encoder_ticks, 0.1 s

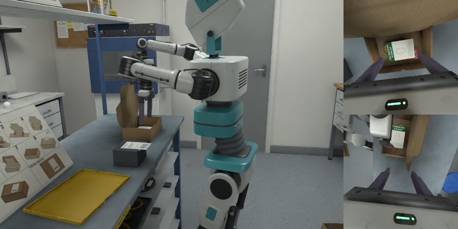R joints 108 25 -93 63 108 -100 -63, 558 -161 1116, -3 9 -100, 97 23 -1, 76. L joints 103 8 -104 87 100 -79 90, 460 -14 973, 7 1 -100, 23 -97 0, 128. Torso joints 395. Base. Camera -331 1261 1400, 43 -87 -26, -90 -44 -3
3279,2329,991,2764,3273,913,1326,76,3220,2139,867,3040,3180,1151,3074,128,395,0,0,2048

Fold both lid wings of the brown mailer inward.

3304,2223,967,2702,3228,883,1353,76,3255,2181,889,3094,3196,1122,3009,128,395,0,0,2048
